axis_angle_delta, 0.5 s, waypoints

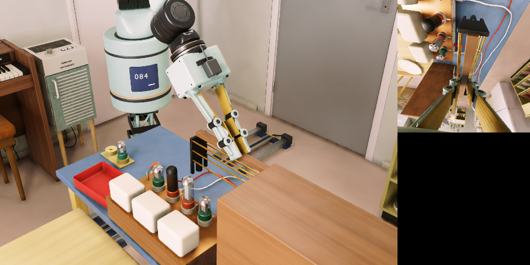R 1096 46 246, 60 27 -75, -42 91 -1, 19. Base. Camera 1890 -290 797, -82 25 -51, 30 95 -2

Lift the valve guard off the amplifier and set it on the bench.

position: 0.7 2.2 -10.1; rotation: 0.76 -0.58 0.29 0.5; gripper: 0.0
base: 0.0 0.0 0.0
